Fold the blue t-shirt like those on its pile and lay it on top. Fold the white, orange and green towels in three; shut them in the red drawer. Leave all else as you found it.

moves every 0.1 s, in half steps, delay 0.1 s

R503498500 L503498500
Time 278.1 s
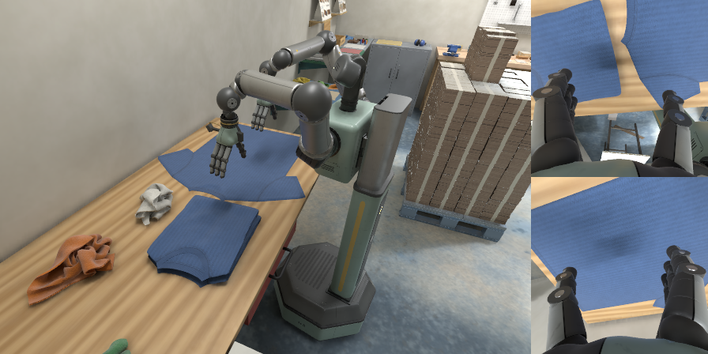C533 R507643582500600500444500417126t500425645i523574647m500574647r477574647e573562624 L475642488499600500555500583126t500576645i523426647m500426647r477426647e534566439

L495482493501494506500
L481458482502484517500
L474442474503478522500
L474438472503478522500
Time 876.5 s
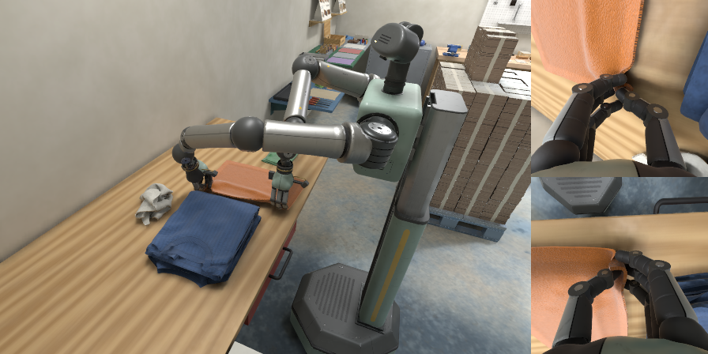C533 R522685482497600492464492407000t500494643i523503644m500511647r477503644e543573549 L443685513517588544468547418000t500504643i523500644m500486649r477500643e495592443

hold
hold
R501498498t500506497r500501500 L503498505t500494497i500499501m500513496r500499501
R500498497t500501499i500503501m500495498r500504501 L503498510t500499499i500496502m500510497r500496502
R500496497t500493501i500509502m500502499r500510502 L501496511t500507502i500490503m500504498r500490503
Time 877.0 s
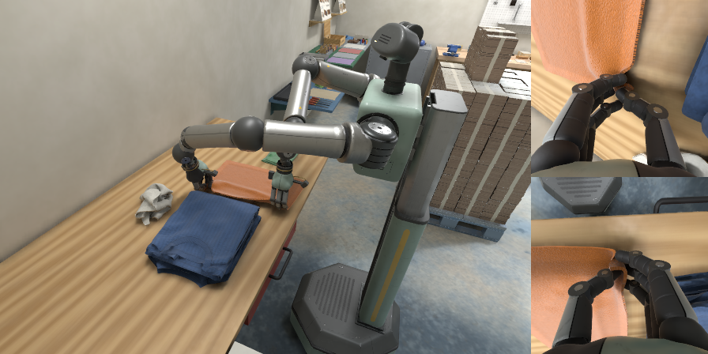C533 R522685482497600492464492407000t500494643i523503644m500511647r477503644e543573549 L443685513517588544468547418000t500504643i523500644m500486649r477499644e495592443

R502494497t500494502i500507502m500499500r500507502 L503492510t500506502i500492502m500505498r500493502
R502486497t500490503i500509502m500503500r500508502e504490495 L503486505t500509501i500491501m500502497r500492501
R501476498500498500500t500494502i500504501m500502500r500504501e507482495 L503476502499502502500t500506501i500497500m500503498r500498501
R500456510510490497500t500493501i500506501m500505500r500506501 L502454504489506507500t500507501i500495501m500498499r500496501
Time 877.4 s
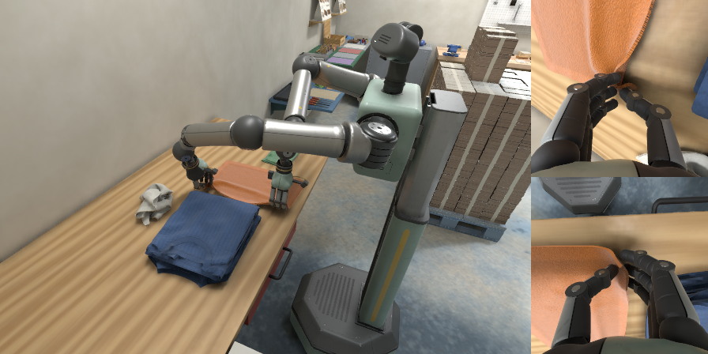C533 R522683481497600492464492407006t500488644i523511646m500512647r477511646e544572548 L443684515517588544468547418003t500510645i523492646m500489647r477491646e495591445

R497438523517482495500t500498500i500501500m500501500r500502500 L503438510482514513500t500502500i500498500m500498500r500498500
R497448539511474496500t500496500i500504500m500504500r500504500 L505450509485522516500t500504500i500495500m500494500r500495500e508466545
R498468554504470498500t500499500i500501500m500501500r500501500 L507476508490528512500t500501500i500498500m500498501r500498500e503492535
R495480570501466498500t500496500i500505500m500504500r500504500 L503490505494530511500t500504500i500495500m500495500r500495500e504498537
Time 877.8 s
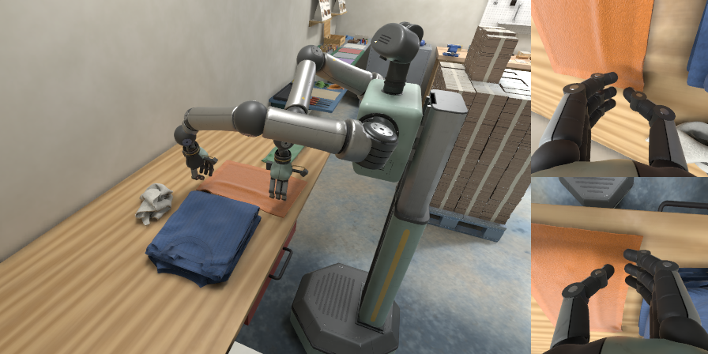C533 R521674484499600499473499404014t500483645i523515647m500515646r477515647e547563547 L442674516514593535459538417009t500515645i523488647m500488646r477488647e496583450

R493482582500466500500t500499500i500501500m500501500r500501500 L503490505494532511500t500501500i500498500m500498500r500498500e503496531
R493484589500466500500t500496500i500504500m500504500r500504500 L506490505496532512500t500505500i500495500m500495500r500495500e503500525
R493486592500466500500t500499500i500501500m500501500r500501500 L509490505496532512500t500501500i500499500m500499500r500499500e503502525
R491486595500468500500t500496500i500504500m500504500r500504500 L510492503496530512500t500504500i500496500m500496500r500496500
